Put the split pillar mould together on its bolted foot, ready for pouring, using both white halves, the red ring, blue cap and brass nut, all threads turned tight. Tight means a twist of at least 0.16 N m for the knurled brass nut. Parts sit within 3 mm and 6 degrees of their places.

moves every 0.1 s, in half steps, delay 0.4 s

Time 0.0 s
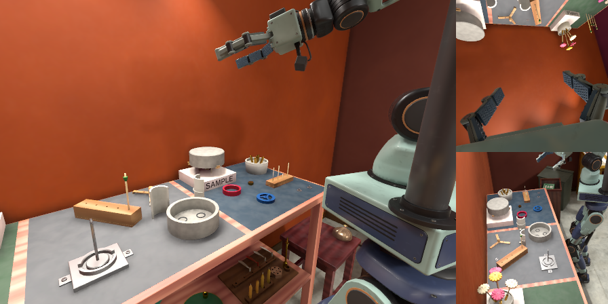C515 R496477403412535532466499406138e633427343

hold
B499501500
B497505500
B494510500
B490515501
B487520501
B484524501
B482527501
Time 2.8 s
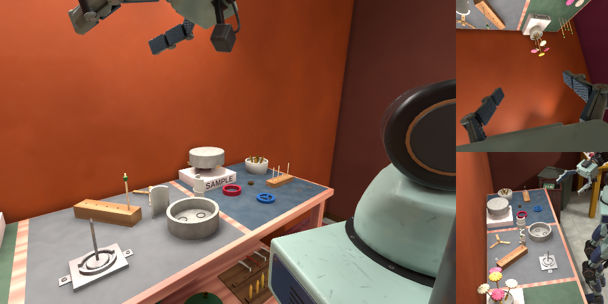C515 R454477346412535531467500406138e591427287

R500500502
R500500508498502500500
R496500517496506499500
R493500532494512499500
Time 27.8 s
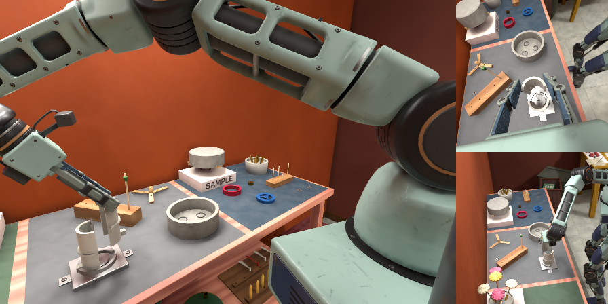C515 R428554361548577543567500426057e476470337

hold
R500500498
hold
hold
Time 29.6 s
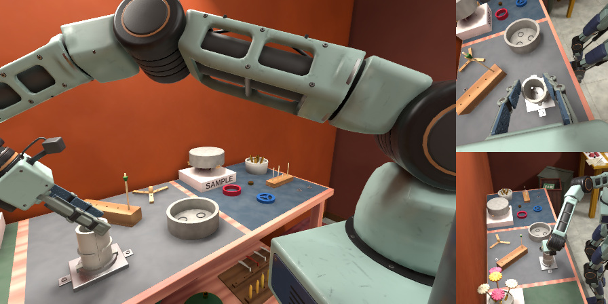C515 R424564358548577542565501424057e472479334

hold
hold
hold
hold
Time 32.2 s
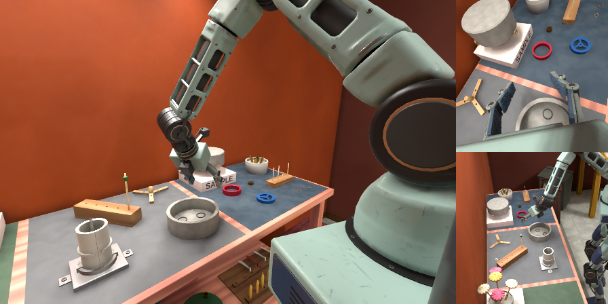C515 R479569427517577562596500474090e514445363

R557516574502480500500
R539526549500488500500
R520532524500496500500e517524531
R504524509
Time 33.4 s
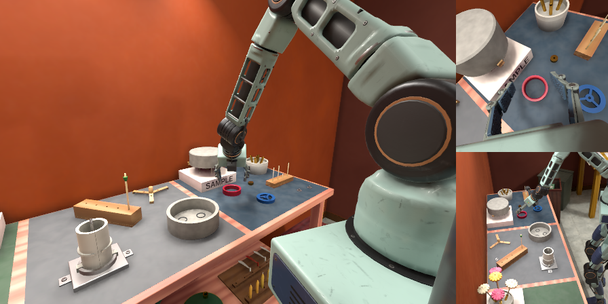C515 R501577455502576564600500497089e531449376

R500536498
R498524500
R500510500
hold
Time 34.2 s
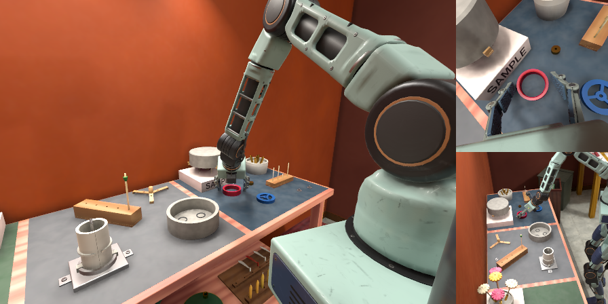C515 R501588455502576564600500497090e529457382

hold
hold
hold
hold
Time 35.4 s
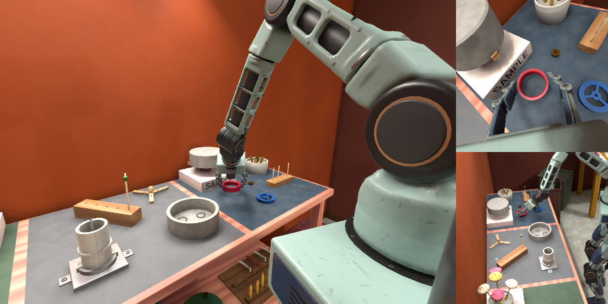C515 R500582453501576565600500498074e529453379

R433480416500478500500
R433486414498476502500
R433488414498478500500
R433488414500478500500
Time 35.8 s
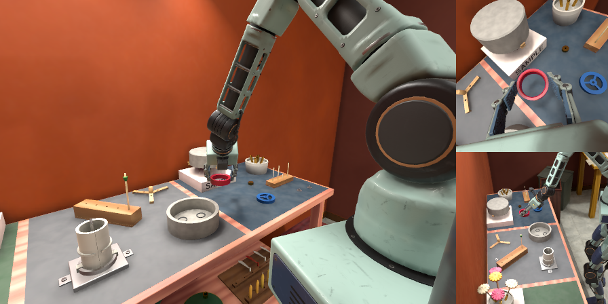C515 R488570438493576564599499511074e529441368

R432488412500478500500
R433486414500480500500e484490473
R431484415500480500500
R433482414498480500500
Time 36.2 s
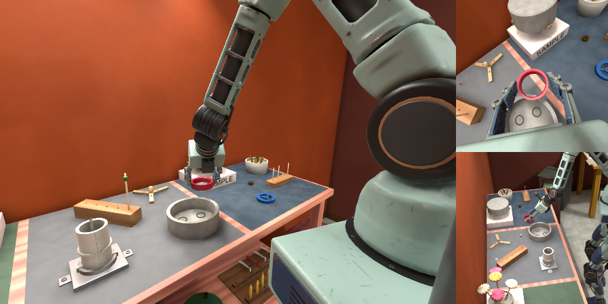C515 R473566419482576562596500528074e526437360

R433478414498478500500
R435478416500480500500
R435476416500480500500
R433474414500476500500
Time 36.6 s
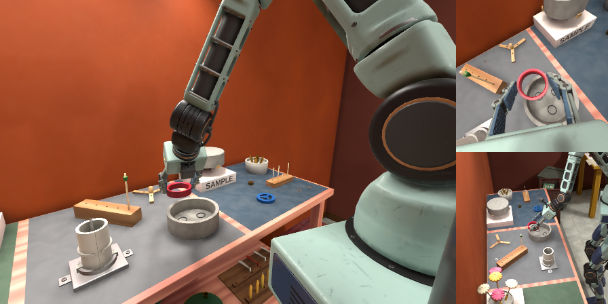C515 R458563400473576559591499542074e521434354

R435474414498476500500
R435474416498478500500
R435476416500480500500e486500483
R435490418500480502500
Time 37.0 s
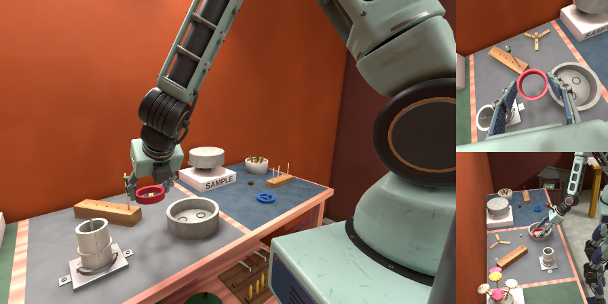C515 R444558381464576554583499556074e518432346

R445508432500484502500
R467528458500488500500
R488538484
R500528498
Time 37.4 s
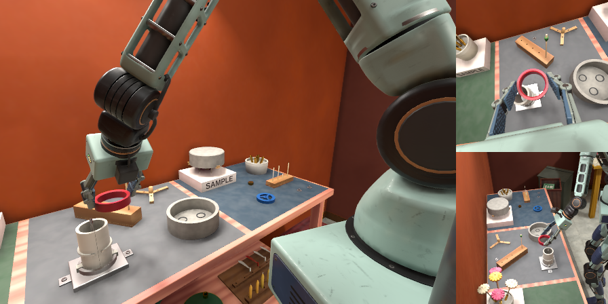C515 R429553363456576547572499569074e515431340

hold
hold
hold
hold
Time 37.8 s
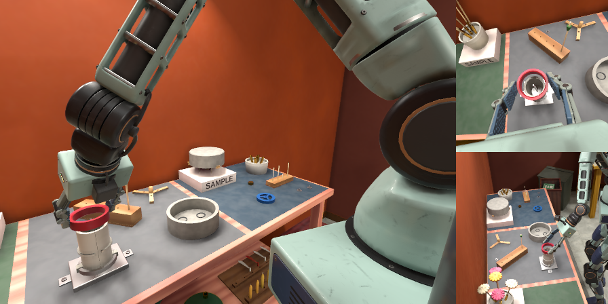C515 R423559355453576544567499574074e508435340

R500502500
R502506500
R502510500
R500512500
R500514500
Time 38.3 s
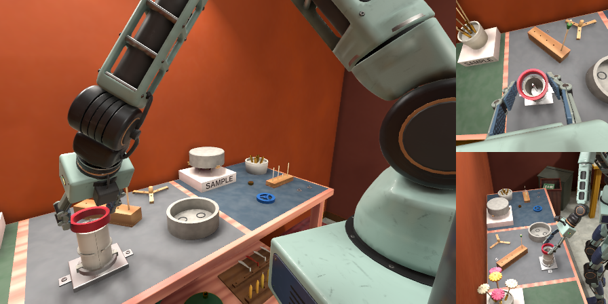C515 R423559355453576544567499574074e507436341

R500518502
R500526502
R500538502
R500546502
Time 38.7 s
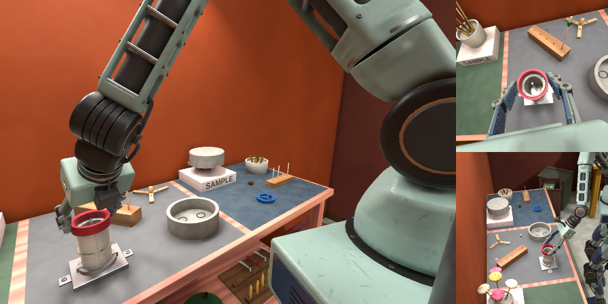C515 R423561355453576544567499574074e506437341

R500546502
R502540500
R502538500
R500536500
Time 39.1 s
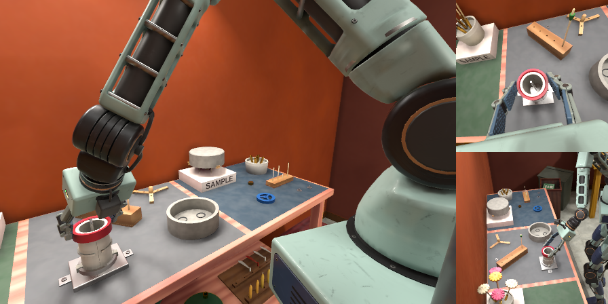C515 R423566355452576544567500574074e503440343

R500534502
R502532500
R502536502
R502538502
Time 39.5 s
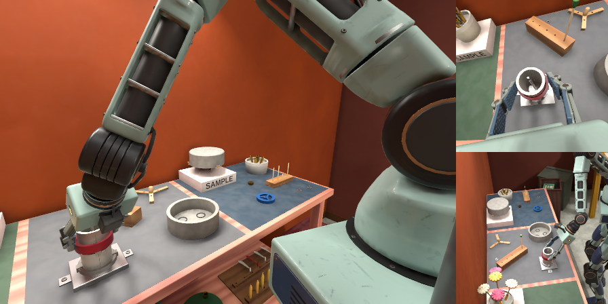C515 R423572355452576544567500574074e499445345

hold
hold
R502520502495500495514
R502506502
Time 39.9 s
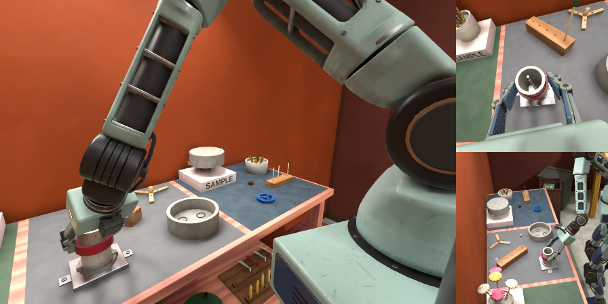C515 R423573355451575545567500574074e497446346

R502502500
hold
hold
hold
hold
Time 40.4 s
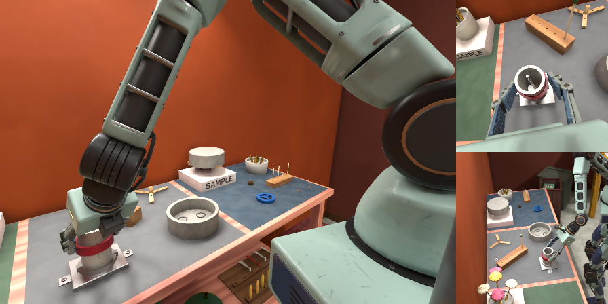C515 R423574355452576544567500574080e498446345

hold
R500480500e512488499
R500456500e529470490
R502428500e546452474
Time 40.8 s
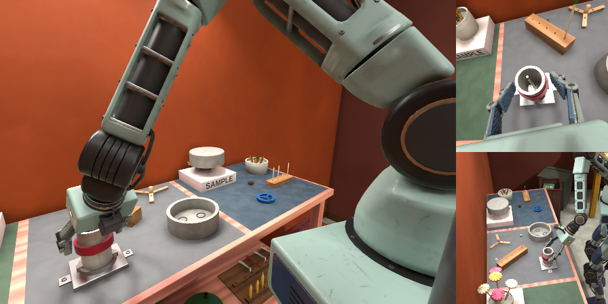C515 R423573355453576544567500574088e498445345

R507412503500502500500e558442467
R532426526500510500500
R562454550500518500500
R579480565500520500500
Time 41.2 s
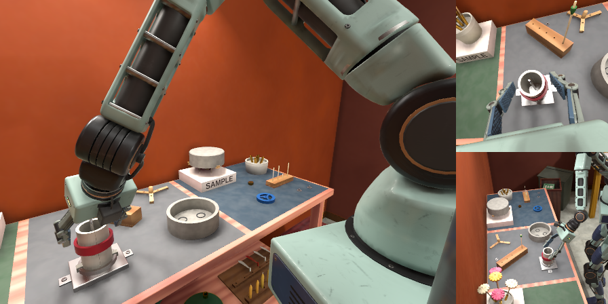C515 R423566355453576544567500574088e501442344

R584496568500518500500
R586502568500522498500
R588502569500528498500
R588502567500528500500
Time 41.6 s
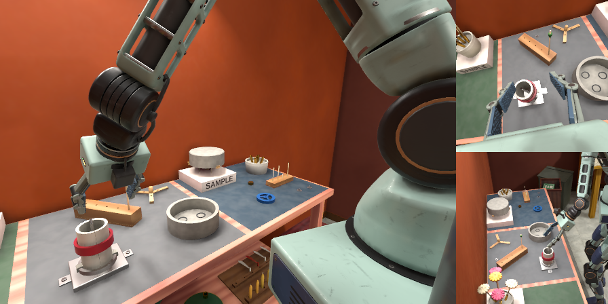C515 R433552362456576548574500568088e515430339

R586500570500528500500
R586500570500526498500
R588500569500524498495
R588500569500524500500
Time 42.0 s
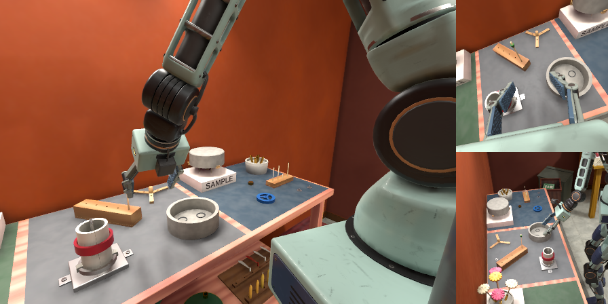C515 R452552377466577554585500553088e524426338

R588500569502526500500
R586500568502526498500
R586500566500524498500
R588500567500524500500
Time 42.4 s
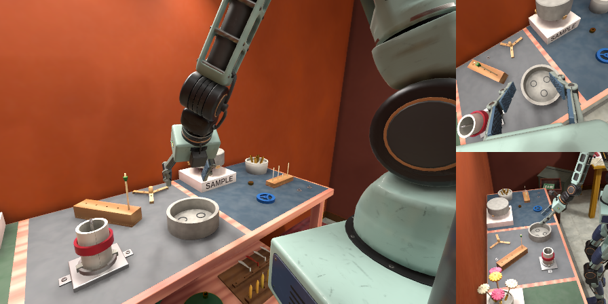C515 R472552392476577559593500536084e531423338

R588502569500524500500
R586504570500526500500e520506526
R588508567500526498500
R586514566500528498500
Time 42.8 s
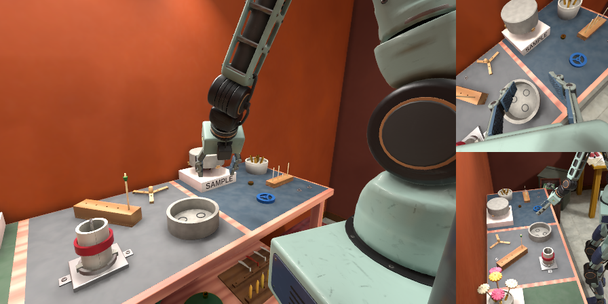C515 R491552407488577562598500519083e536423339

R586522566500528500500
R579540563500524500500
R573556556500522500500
R561570544500522500500
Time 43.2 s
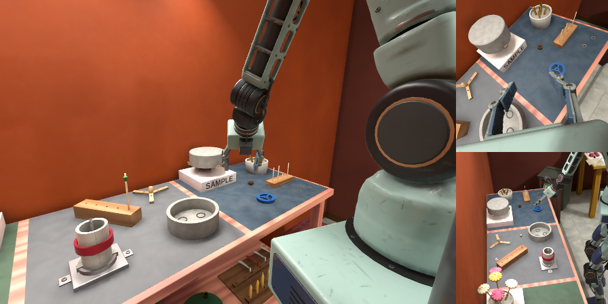C515 R510554422500578563600500499083e540424344

R548578535500520498500
R529568522502512498500e500552567
R515552511
R505526503
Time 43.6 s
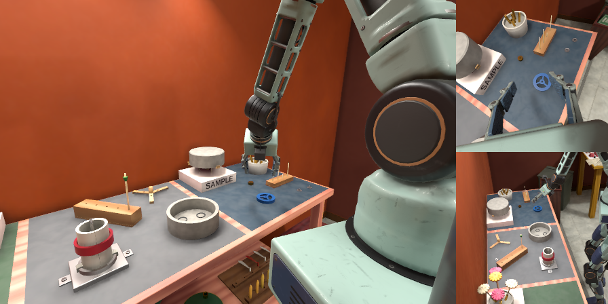C515 R527564435512578561598500481083e541430356

hold
hold
hold
hold
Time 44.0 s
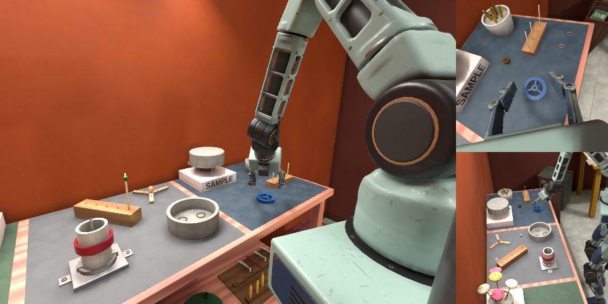C515 R533577439517578560596499473083e541440371

R500514500
R500528500
R498540500
R498542498
R500534500
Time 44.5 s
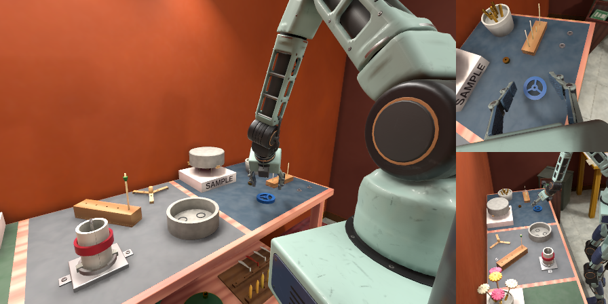C515 R533577439517578561596500474083e541441372

R500524500
R500512500
hold
hold
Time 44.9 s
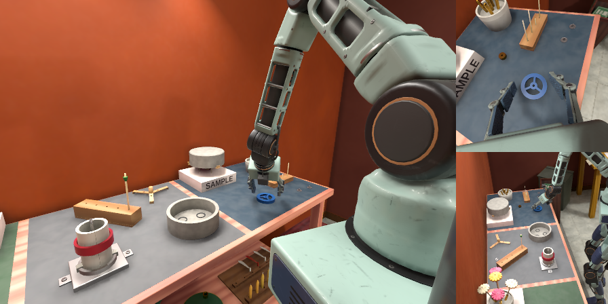C515 R532585439517578560596499473083e540447377

R500500500500500500480
hold
hold
hold
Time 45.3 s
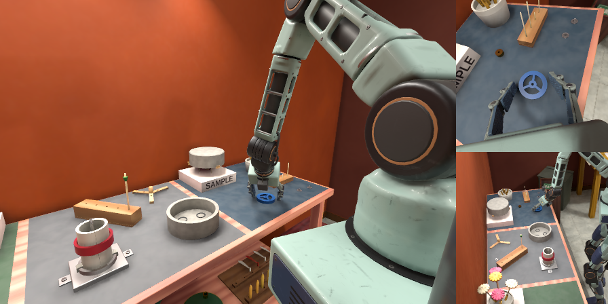C515 R532588439517578561596500473083e540450380

hold
hold
R500500500498500500494
hold
